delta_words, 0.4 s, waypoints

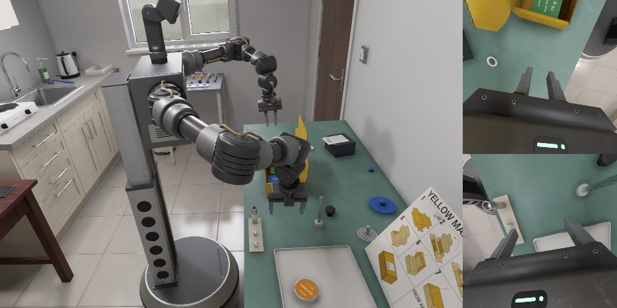R 145 703 804, 1 98 21, 100 0 -5, 94. L 159 630 1373, 8 99 -9, -100 9 4, 30. Base. Camera 829, -3 50 87, 100 7 0

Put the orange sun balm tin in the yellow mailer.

R right 16 down 23 near 154 tipaway 0 L right 0 B500500500
